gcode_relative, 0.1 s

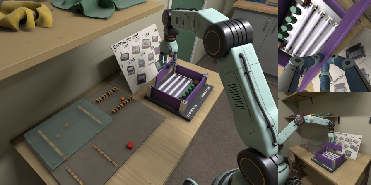R 482 -328 172, -1 1 -100, 99 14 -1, 1, tips 0 -10 145, 4 5 145, -6 5 144. Base. Camera 116 413 690, 44 -61 -66, -80 -60 2

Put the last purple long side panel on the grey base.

G91 G1 X6.6 Y-5.5 Z-2.6 A-0.1 B-0.1 C-2.1 S35.2
